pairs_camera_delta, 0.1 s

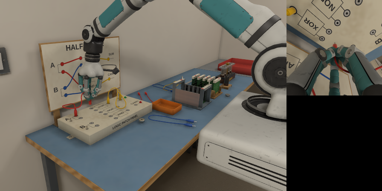R -223 1 917, -12 94 31, -74 12 -67, 5, tips 0 -5 147, 7 1 145, 7 13 149, -7 11 149, -9 1 145. Base. Camera 440, 1 -94 -35

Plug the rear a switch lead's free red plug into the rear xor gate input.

position x=-3 y=-12 z=+23 rotation rx=+1.4 ry=+5.5 rz=+2.5 grip=-5 thumb thumb_x=+0 thumb_y=+10 thumb_z=-6 index index_x=-15 index_y=+0 index_z=-9 middle middle_x=-2 middle_y=-6 middle_z=-2 ring ring_x=+4 ring_y=-8 ring_z=-4 little little_x=+14 little_y=+3 little_z=-10 | base forward=+0 left=+0 turn_left=+0.0
